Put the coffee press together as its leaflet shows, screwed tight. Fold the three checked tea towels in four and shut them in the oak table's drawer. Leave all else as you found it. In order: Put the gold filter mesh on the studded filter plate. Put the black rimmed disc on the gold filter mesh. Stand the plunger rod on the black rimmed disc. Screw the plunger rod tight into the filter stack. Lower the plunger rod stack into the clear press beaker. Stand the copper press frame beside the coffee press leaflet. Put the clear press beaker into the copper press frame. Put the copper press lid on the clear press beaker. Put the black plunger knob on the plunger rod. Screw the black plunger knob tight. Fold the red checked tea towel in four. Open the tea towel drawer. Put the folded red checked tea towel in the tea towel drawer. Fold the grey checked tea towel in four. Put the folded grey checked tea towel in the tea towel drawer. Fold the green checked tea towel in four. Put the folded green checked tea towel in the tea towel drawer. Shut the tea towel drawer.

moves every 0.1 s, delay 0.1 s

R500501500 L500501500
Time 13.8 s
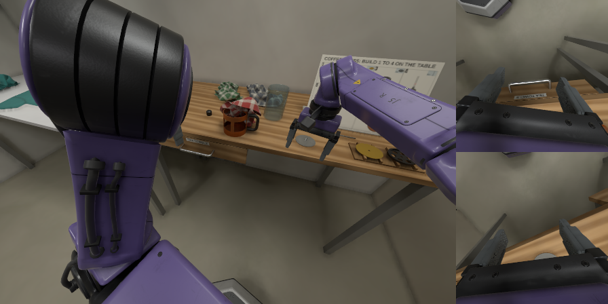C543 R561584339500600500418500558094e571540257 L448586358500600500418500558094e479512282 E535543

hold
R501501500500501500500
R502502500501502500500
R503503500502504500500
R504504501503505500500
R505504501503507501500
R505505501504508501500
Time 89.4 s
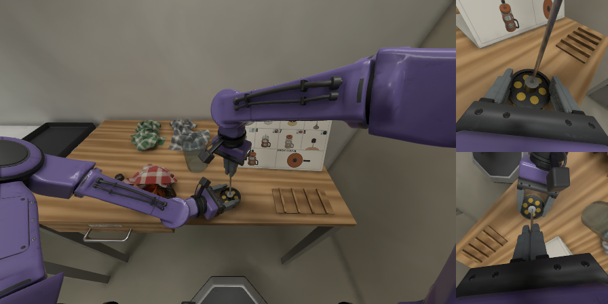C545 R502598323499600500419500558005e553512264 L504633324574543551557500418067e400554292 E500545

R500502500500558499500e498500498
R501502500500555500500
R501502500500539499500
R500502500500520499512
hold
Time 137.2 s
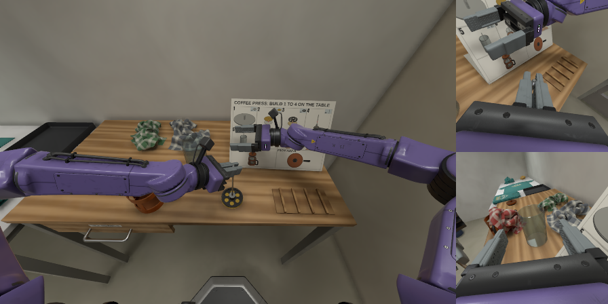C545 R505592359403517519519500598094e608558286 L508595325574545551557499418008e389549280 E500545

L498472500
L498471500
L498471500
L497470501
L494465504
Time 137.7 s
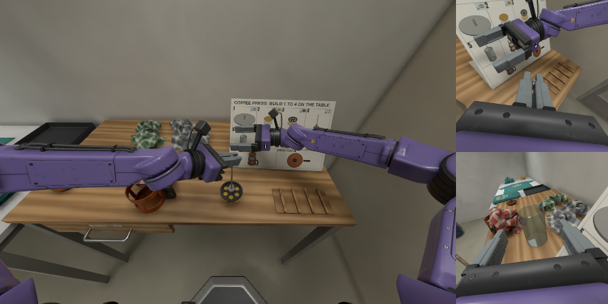C545 R505592359403517519519500598094e608558286 L507584326574544551557499418008e388544274 E500545

L492460507
L491457509
L491457510
L490457510
L486461513
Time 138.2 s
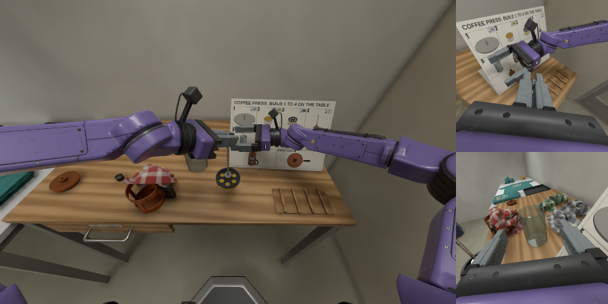C545 R505592359403517519519500598094e608558286 L504566329574544551557500418008e387538267 E500545

L478467518
L470474524
L465478528
L464483531
L466490534
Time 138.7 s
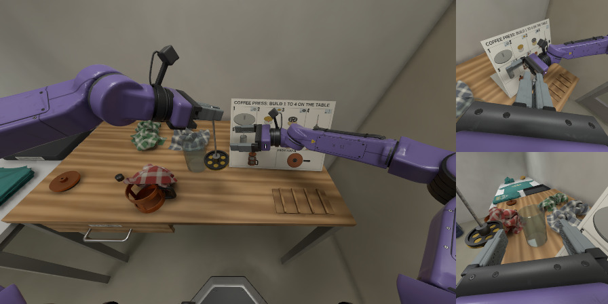C545 R505592359403517519519500598094e608558286 L493553338574544551557499418008e383542265 E500545

L468498536
L469501538
L469502539
L470502539
L470502539
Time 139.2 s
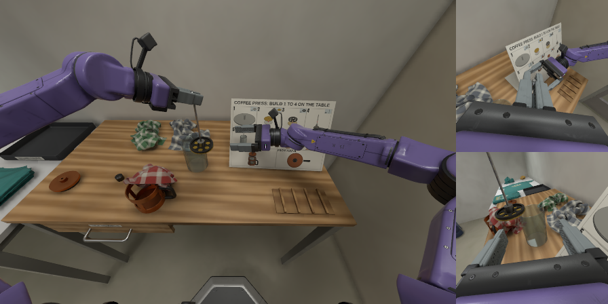C545 R505592359403517519519500598094e608558286 L479551354574544550557499418008e381548268 E500545

L470502539
L474504533501499500500
L483508520
L493509508
L499507500
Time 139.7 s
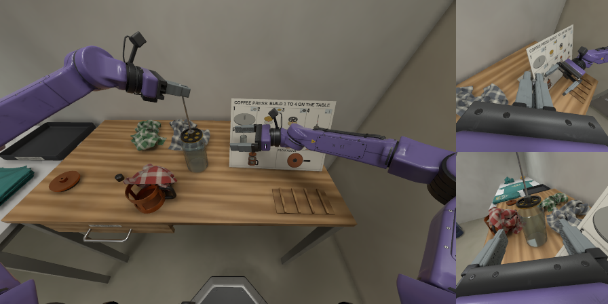C545 R505592359403517519519500598094e608558286 L468553367574544551557500418008e382551272 E500545

hold
hold
hold
hold
L500502500
L500504500
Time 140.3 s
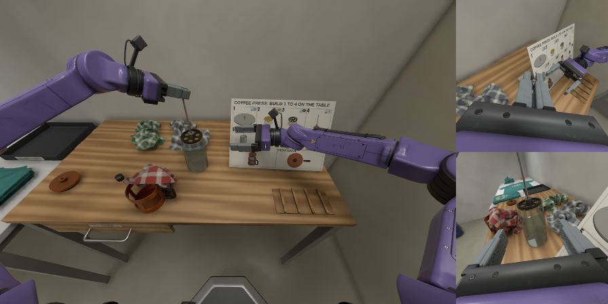C545 R505592359403517519519500598094e608558286 L468554368574544551557500418008e382552272 E500545

L500506500
L499507500
L499506500
L499506500
hold
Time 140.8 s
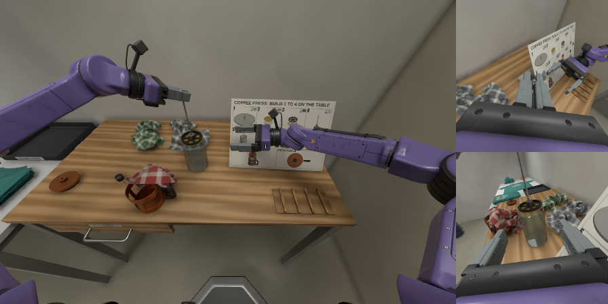C545 R505592359403517519519500598094e608558286 L468557368574544551557500418008e381553272 E500545

hold
hold
L500502499
hold
L500503499
L500503500
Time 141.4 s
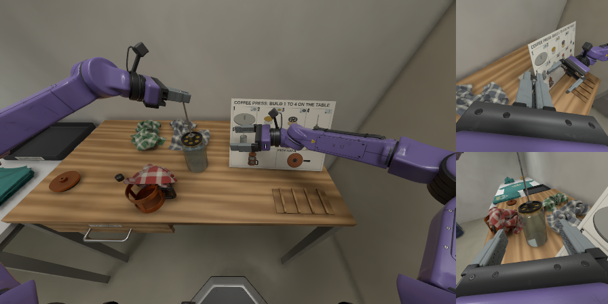C545 R505592359403517519519500598094e608558286 L468558368574544551557500418008e381553272 E500545

L500504500
hold
L500503499
L500503499
L501504499
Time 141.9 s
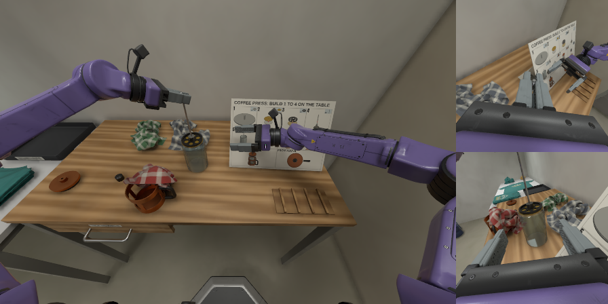C545 R505592359403517519519500598094e608558286 L468559368574544551557500418008e381554272 E500545

L501504500
L500503500
L500503500
L500503499
L500503499
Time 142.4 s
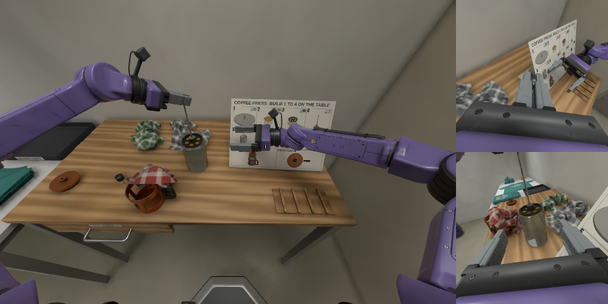C545 R505592359403517519519500598094e608558286 L468560368574544551557500418008e381554272 E500545

L500503500
L500503500
hold
hold
hold
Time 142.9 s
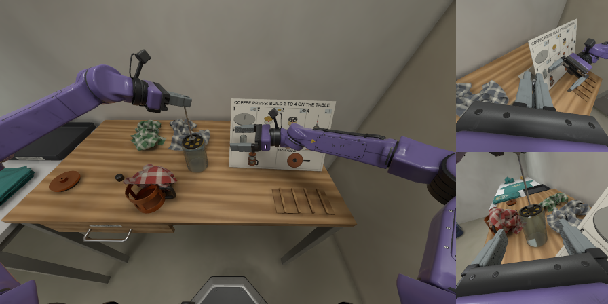C545 R505592359403517519519500598094e608558286 L468561368574544551557500418008e381554272 E500545

L499506500
L499513500
L500519500
L500520499
L500520499
L500519499
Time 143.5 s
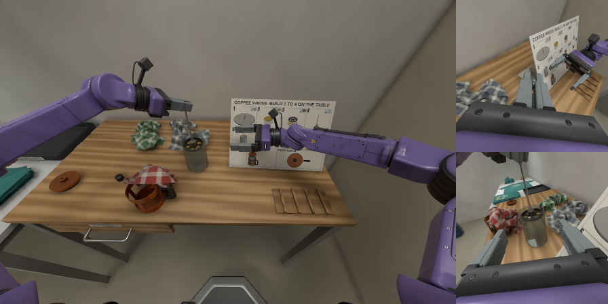C545 R505592359403517519519500598094e608558286 L468566368574544552557500418008e380556272 E500545

L500519499
L500519500
L500519500
L500519500
L500520499
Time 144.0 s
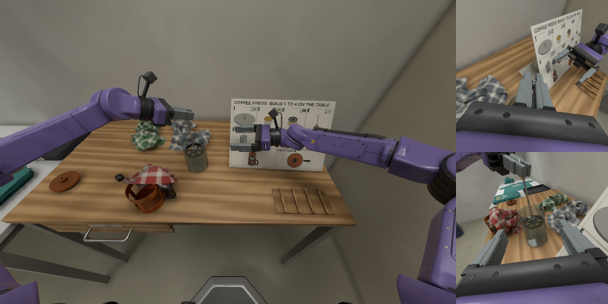C545 R505592359403517519519500598094e608558286 L468574368574544552557500418008e379559272 E500545

L500519499
L500519499
L500519500
L500519500
L500520500
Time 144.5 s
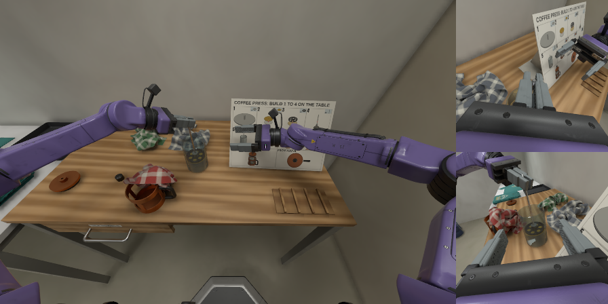C545 R505592359403517519519500598094e608558286 L468582368574544552557500418008e378562272 E500545

L500519499
L500519499
L500519499
L500518500
L500514500
